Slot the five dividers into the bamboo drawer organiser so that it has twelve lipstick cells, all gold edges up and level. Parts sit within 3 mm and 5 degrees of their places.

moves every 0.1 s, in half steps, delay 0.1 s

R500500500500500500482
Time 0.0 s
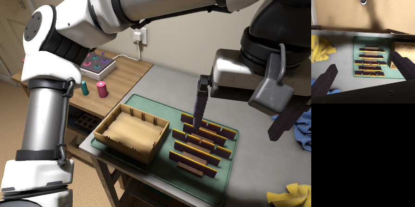C544 R532561299499600500402499518110e457538331

R501504512500494500500
R504508532500484500465
R506520553500472500500
R507532565500466500460
R507544567500462500470
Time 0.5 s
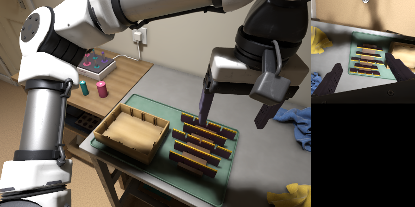C544 R533565308499600500400499501073e454540332

R507552565500462500466
R506556561500460498500
R506560557500460498478
R506562553502462500500
R506564551502462500500
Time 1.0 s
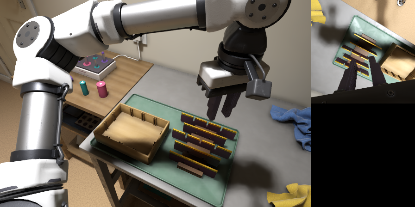C544 R534578322499600499405499470022e449544334

R507566547500462498500
R505568544500460498500
R505570542500460500500
R505572540500462500500
R503574536500462500500
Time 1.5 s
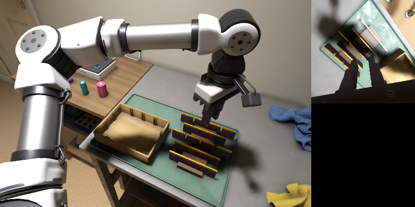C544 R536597334499600499423499437022e447550336

R504574532500462500500
R504576528500462498500
R504578524502462498500
R501572516502464500500
R501560508500470500500
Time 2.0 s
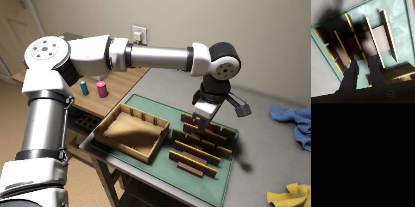C544 R537617341499600500448500415022e447556339

R502540504500480498500
R500518502
hold
hold
R502502500
R502520496
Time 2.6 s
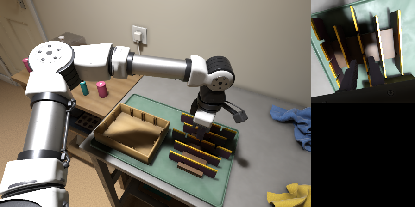C544 R537622341500600500456500410022e447558339

R505540492
R504550494
R502548498
R500540500
R500530500500500500478
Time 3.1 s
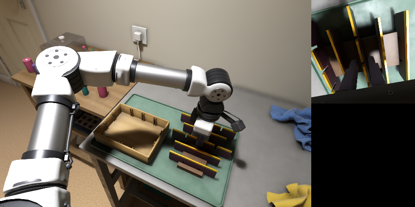C544 R538632340500600500456500410022e448563341

R500518500
hold
R500502500
R500500500
hold
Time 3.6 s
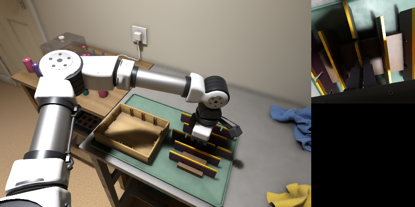C544 R538636340500600500456500410004e448564341

hold
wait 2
R500472500
R498440502
R481414507
R461412513
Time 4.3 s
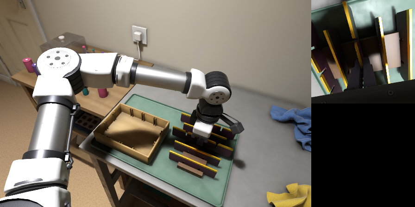C544 R537628340500600500455500410004e446559339

R432430523
R412454530
R397476535
R395488537
R393498538
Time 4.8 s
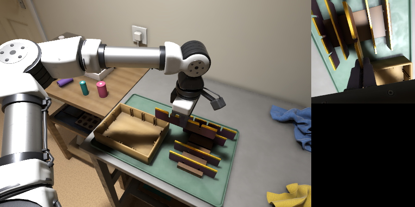C544 R517614347501600500456500410004e425556332

R393504538500500502500
R393510538
R397516537
R412520530
R432522523
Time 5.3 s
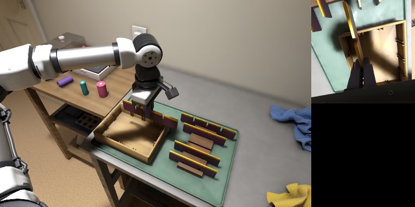C544 R490616356500600500455500410004e405560321

R463516513
R486506505
hold
hold
R502510500
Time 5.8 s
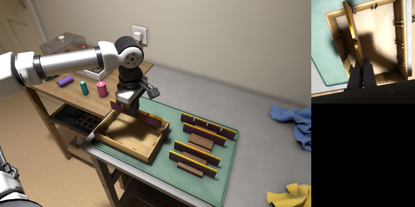C544 R483619359500600500455500410004e402561319

R502520500498500502500
R502524500
R500522502
R500526500
R500528500
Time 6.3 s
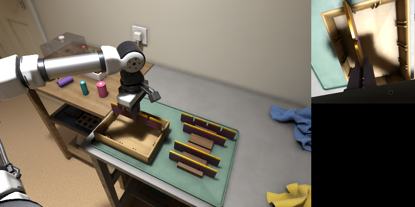C544 R484624359499600499455498410004e403564320

R500532500
R500536500
R500536500
R500532500
R500524500
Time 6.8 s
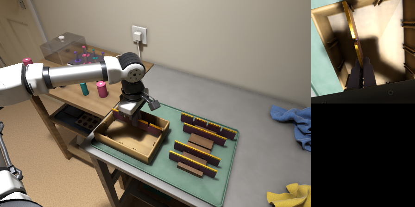C544 R484632359499600499455498410004e403568321

R500516500
R500508500
hold
hold
R500500500500500500511
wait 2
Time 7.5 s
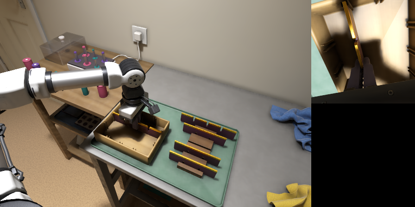C544 R484635359500600499455499410004e402569321

hold
hold
hold
R500496500500500500507
R500470500
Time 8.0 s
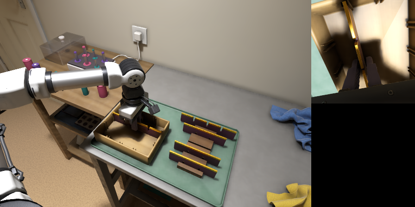C544 R484635359500600499455499410021e402569321

R506442500
R536428501
R570436499
R598456499
R610474500
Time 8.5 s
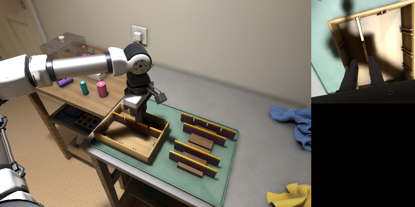C544 R491623359500600499455499410022e408562324

R614488500
R616496498502500498500
R616502498
R616504500
R616510500
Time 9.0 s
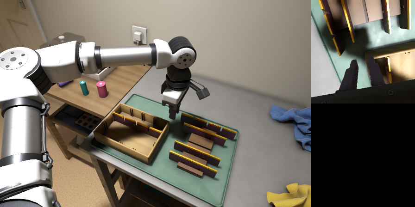C544 R522619359500600499456499410022e438560338

R612514500
R594520499
R572522499
R540518501
hold
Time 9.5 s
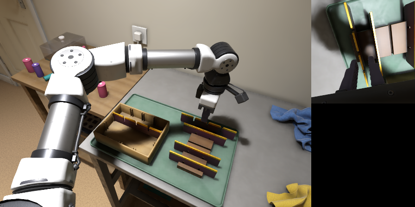C544 R546624359499600499455499410022e458563341

hold
hold
R500512500
R502526500
R500540500
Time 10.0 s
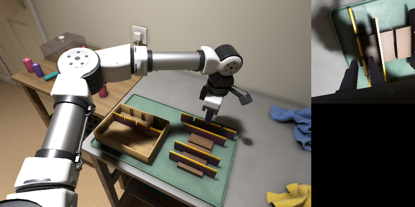C544 R547626359500600500456500410022e458564342

R500546500
R500540500
R500532500500500500478
R500518500
R500508500
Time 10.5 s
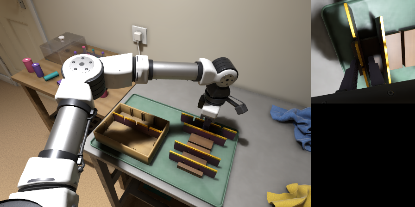C544 R547635359500600500456500410022e459568343

hold
hold
hold
hold
R500472500
R496440500
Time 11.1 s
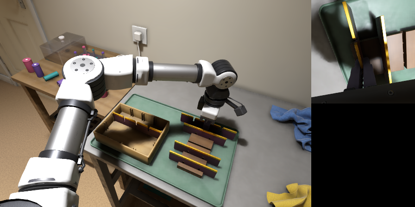C544 R547635359500600500456500410004e459568342

R478416496
R456414493
R427432489
R405454483
R391476482
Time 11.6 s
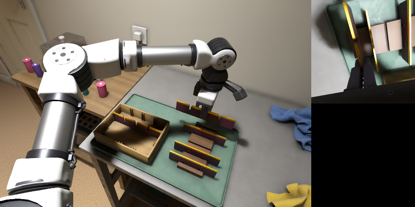C544 R536617357500600500456500410004e445558339

R387486482
R387494482
R387498482
R387504482
R387508482
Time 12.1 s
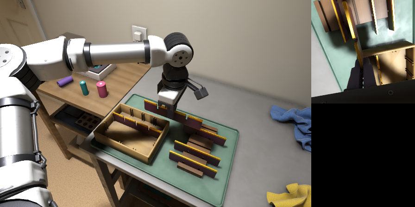C544 R508614352500600500456500410004e417557328

R387512482
R391514482
R407518485
R427520489
R458514493
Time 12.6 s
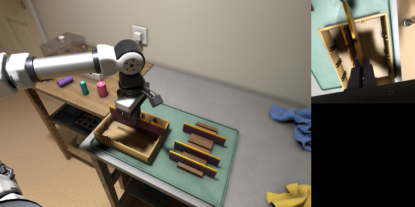C544 R481617348500600500455500410004e396561313

hold
hold
hold
R500512502
R502524502500500502500
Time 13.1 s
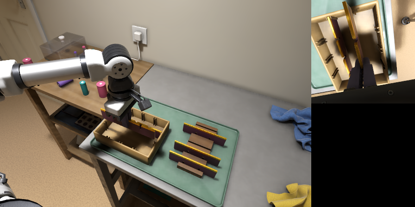C544 R478619347500600499456500410004e395562312

R502528502
R502524500
R500524500
R500528500
R500534500
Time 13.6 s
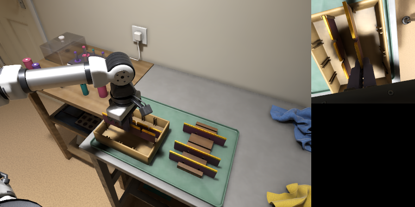C544 R478625348499600499455499410004e395565313

R500536500
R500534500
R500532500
R500524500
R500516500
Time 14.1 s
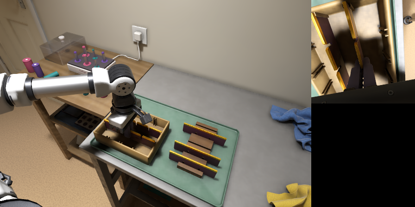C544 R478633348499600499455499410004e395568314

R500508500
hold
hold
R500504500500500502511
hold
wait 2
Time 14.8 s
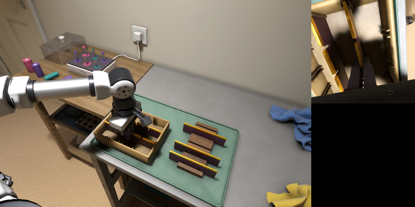C544 R478635348500600499455499410005e395569314

hold
hold
R498484500500500500507
R500458500
R513436493
